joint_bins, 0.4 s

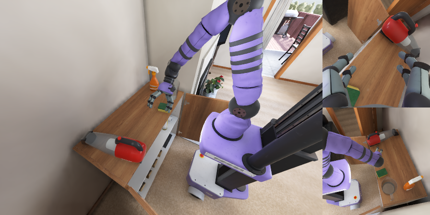R joints 17 20 8 124 50 54 -93, 447 99 944, 3 66 -75, 67 55 50, 105, tips 18 -61 146, 18 60 147, -18 60 147, -18 -60 147. Torso joints 496. Camera 228 490 1392, 33 -63 -71, -88 -47 0

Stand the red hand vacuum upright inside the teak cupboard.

99 152 143 74 107 128 136 212 128 128 128 128 128 128 128 128 128 128 128 128 128
